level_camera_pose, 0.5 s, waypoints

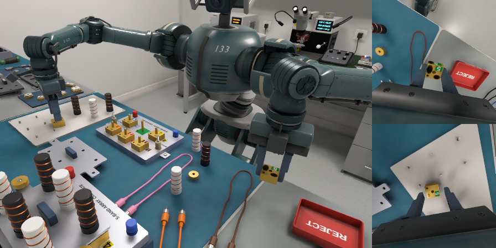R -411 383 734, 0 100 0, -58 0 81, 50. L 189 350 425, -1 100 1, 90 1 -43, 35. Base. Camera 430, 1 49 87, 100 -3 0
R397596433500600500442500581050 L547588356499600501590501457035 B500500500

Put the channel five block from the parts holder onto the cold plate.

R397596434499600501440499580050 L570590338500600501593501463000 B499500500
